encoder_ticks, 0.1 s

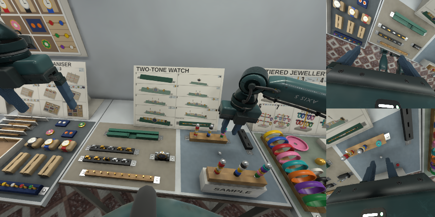R joints 83 67 -82 117 -92 93 69, 398 -292 122, 0 -1 -100, -33 -94 1, 29. L joints 114 57 -88 108 -71 106 -126, 403 259 289, 1 0 -100, 0 -100 0, 110. Torso joints 316. Base. Camera 114 -10 494, 76 -9 -64, -11 -99 0
2995,2808,1113,3377,1002,3107,2836,29,3343,2700,1046,3280,1243,3258,615,110,316,0,0,2048

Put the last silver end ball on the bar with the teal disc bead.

2972,2821,1105,3422,982,3085,2762,29,3343,2699,1046,3280,1242,3258,615,110,316,0,0,2048
